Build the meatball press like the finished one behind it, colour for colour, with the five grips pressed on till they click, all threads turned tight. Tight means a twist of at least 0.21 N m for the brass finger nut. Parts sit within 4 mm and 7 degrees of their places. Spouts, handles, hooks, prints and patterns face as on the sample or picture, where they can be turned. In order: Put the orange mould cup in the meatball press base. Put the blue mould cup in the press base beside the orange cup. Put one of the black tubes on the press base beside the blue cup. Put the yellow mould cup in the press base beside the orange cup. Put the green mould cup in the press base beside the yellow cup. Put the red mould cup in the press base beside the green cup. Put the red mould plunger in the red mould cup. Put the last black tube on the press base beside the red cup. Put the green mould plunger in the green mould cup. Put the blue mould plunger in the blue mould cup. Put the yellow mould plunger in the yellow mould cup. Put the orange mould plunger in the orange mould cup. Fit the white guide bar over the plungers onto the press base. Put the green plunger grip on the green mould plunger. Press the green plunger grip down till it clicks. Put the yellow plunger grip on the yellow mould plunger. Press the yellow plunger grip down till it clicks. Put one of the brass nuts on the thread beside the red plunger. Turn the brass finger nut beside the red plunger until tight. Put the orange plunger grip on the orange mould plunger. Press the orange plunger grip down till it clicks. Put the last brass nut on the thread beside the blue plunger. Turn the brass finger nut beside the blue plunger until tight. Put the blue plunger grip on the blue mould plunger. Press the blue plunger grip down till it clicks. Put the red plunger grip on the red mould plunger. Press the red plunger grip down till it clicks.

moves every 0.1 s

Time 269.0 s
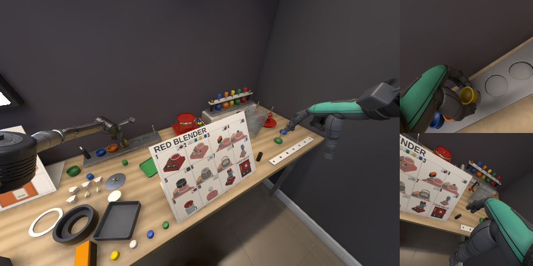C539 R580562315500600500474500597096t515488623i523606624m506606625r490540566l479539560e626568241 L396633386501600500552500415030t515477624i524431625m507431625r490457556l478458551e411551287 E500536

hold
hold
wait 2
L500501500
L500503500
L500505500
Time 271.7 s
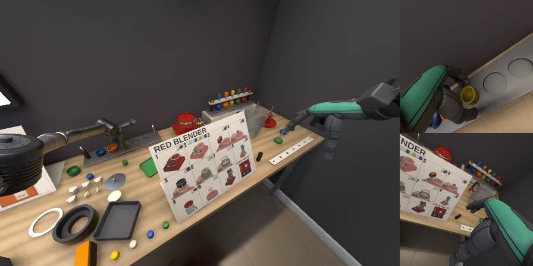C539 R580562315500600500474500597096t515488623i523606624m506606625r490540566l479539560e626568241 L396636386500600499552499414053t515486624i523420625m506416625r490460565l479461559e413553287 E500536

L500481501t501489499i500506500m500507500r500500497l501500497
L501482499t500492499r500500498l501500498
L500477499t500499500i500499500m500501500l501500500
L499472497t499508501i500494500m500497500r500500502l500500502e487480494
L492472485500499502500t499514501i500491500m500494500
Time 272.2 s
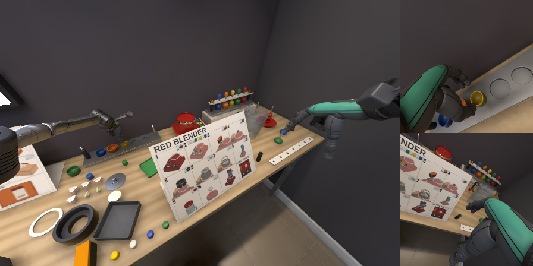C539 R580562315500600500474500597096t515488623i523606624m506606625r490540566l479539560e626568241 L395623385500600500552500414045t515481624i524422625m506420625r490460564l479461558e408546285 E500536

L486477468498499503500r500500502l500500502
L481487454497498504500r500500502
L479494447497498504500l500500501
L477500445497498504500
L475501447496498504500
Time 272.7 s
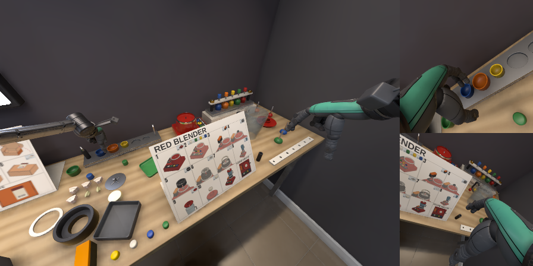C539 R580562315500600500474500597096t515488623i523606624m506606625r490540566l479539560e626568241 L386618362493600496555501416058t515490624i524417625m506416625r490460566l479461559e390537268 E500536

L467501454496497505500
L458500462496497505500
L449501474495497505500
L445501485495497505500
L445503492495497506500
